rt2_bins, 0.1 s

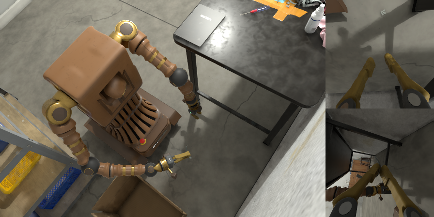R 527 -10 377, 47 85 -22, -8 -20 -98, 2. L 377 286 127, 19 0 -98, -18 98 -3, 26. Camera 791 -197 1681, -37 23 -90, 78 60 -17

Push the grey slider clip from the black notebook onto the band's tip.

0 128 128 128 128 128 128 255 120 130 120 128 128 128 189
